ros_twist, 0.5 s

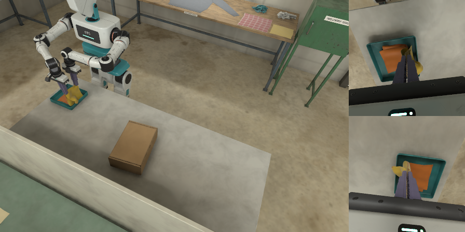R 504 24 135, -5 2 -100, 2 -100 -2, 4. L 397 23 135, 6 2 -100, -2 100 2, 4. Base. Camera 1283 1187 1327, -61 -24 -75, -44 90 7

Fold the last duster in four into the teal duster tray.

right_twist: {linear: {x: 0.000, y: -0.057, z: -0.022}, angular: {x: 0.10, y: 0.02, z: -0.01}}
right_gripper: {position: 0.003}
left_twist: {linear: {x: -0.001, y: -0.057, z: -0.020}, angular: {x: 0.10, y: 0.01, z: 0.00}}
left_gripper: {position: 0.002}
cmd_vel: {linear: {x: 0.000, y: 0.000}, angular: {z: 0.000}}
